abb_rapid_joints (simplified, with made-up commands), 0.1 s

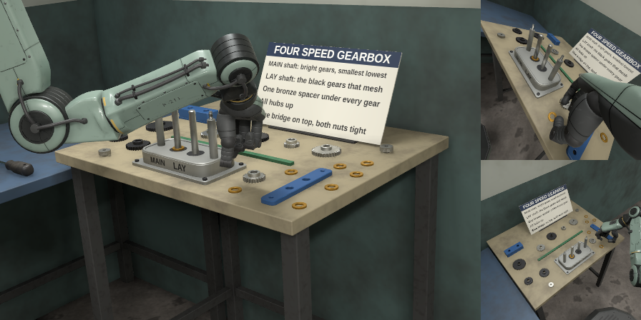R joints 46 8 102 39 -104 -63, 456 -203 65, -7 11 -99, 86 52 0, 17, tips 22 31 129, 23 82 131, 8 53 89, -13 48 80. Torso joints 690. Base. Camera -426 -1104 494, 67 67 -32, 69 -72 -6
MoveAbsJ [46.2,8.1,102.2,39.1,-104.2,-62.8], v10, fine, tool0;
g_MoveTo 17.1;
Set_thumb [22.4,30.8,129.0];
Set_index [22.7,81.6,130.9];
Set_middle [8.0,52.5,89.4];
Set_ring [-13.4,48.4,80.0];
Set_torso [690.1];
Set_base [0.0,0.0,0.0];

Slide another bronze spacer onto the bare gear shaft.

MoveAbsJ [46.1,8.3,97.9,38.1,-100.4,-65.5], v200, fine, tool0;
g_MoveTo 17.3;
Set_thumb [22.5,30.1,128.9];
Set_index [22.7,81.0,130.8];
Set_middle [8.0,52.6,89.6];
Set_ring [-13.4,48.4,80.2];
Set_base [-0.1,0.0,0.0];
